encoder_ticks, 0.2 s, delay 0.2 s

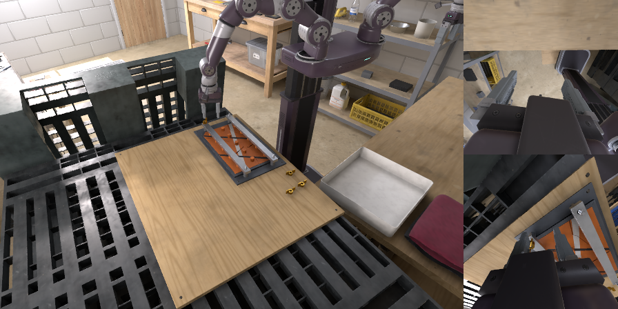R joints 108 51 20 81 0 27 99, -81 -619 987, 0 0 -100, 45 89 0, 51. L joints 63 29 -12 120 0 43 -63, 216 507 1207, 0 0 -100, 0 -100 0, 94. Torso joints 895. Base. Camera 905 -1067 1672, -66 37 -65, 50 87 -1
3272,2624,2280,2972,2048,2356,3175,51,2767,2381,1909,3412,2044,2542,1332,94,895,0,0,2048

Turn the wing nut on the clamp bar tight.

3223,2600,2300,3007,2039,2328,3092,50,2766,2382,1909,3411,2044,2543,1333,94,895,0,0,2048
